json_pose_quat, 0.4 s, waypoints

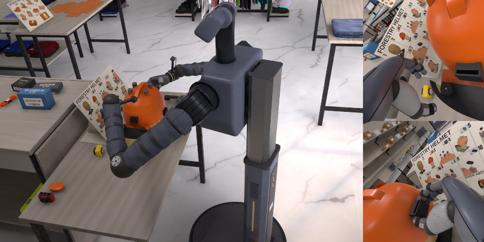R 563 -163 224, -27 95 -17, 96 27 1, 29, tips 16 23 124, 25 67 125, 6 68 125, -10 43 56, -22 42 51. L 557 153 216, 7 -1 -100, -81 59 -7, 62, tips 15 -9 124, 24 -86 125, 6 -86 125, -10 -40 66, -21 -39 60. Base. Camera -478 1104 1163, 46 -67 -58, -86 -51 -9
{"right": {"position": [0.563, -0.163, 0.224], "rotation": [0.511, -0.460, -0.612, -0.391], "gripper": 0.029, "thumb": [0.016, 0.023, 0.124], "index": [0.025, 0.067, 0.125], "middle": [0.006, 0.068, 0.125], "ring": [-0.010, 0.043, 0.056], "little": [-0.022, 0.042, 0.051]}, "left": {"position": [0.557, 0.153, 0.216], "rotation": [0.031, -0.454, 0.890, -0.023], "gripper": 0.062, "thumb": [0.015, -0.009, 0.124], "index": [0.024, -0.086, 0.125], "middle": [0.006, -0.086, 0.125], "ring": [-0.010, -0.040, 0.066], "little": [-0.021, -0.039, 0.060]}, "base": [0.000, 0.000, 0.000]}

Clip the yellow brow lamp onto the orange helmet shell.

{"right": {"position": [0.564, -0.163, 0.223], "rotation": [0.510, -0.462, -0.613, -0.389], "gripper": 0.015, "thumb": [0.022, 0.068, 0.104], "index": [0.020, 0.042, 0.116], "middle": [0.005, 0.047, 0.116], "ring": [-0.011, 0.043, 0.056]}, "left": {"position": [0.634, 0.178, 0.153], "rotation": [0.116, -0.329, 0.937, 0.001], "gripper": 0.068, "thumb": [0.015, -0.005, 0.124], "index": [0.024, -0.088, 0.125], "middle": [0.006, -0.088, 0.125]}}
